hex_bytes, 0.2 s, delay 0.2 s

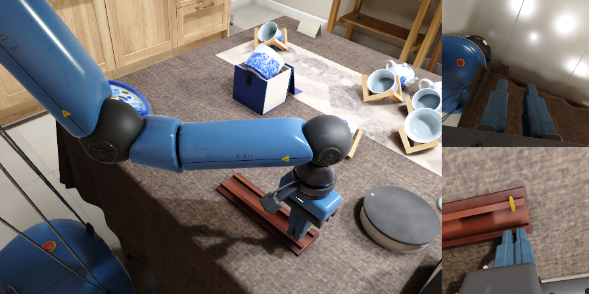R 168 554 394, 0 100 -1, 68 0 -74, 5. L -551 525 1048, 0 100 0, 57 0 82, 22. Base. Camera 1383, 3 66 75, 100 -4 0

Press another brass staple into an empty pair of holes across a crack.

7B05987EE810805A0EFFF800800800800800800C37800800800
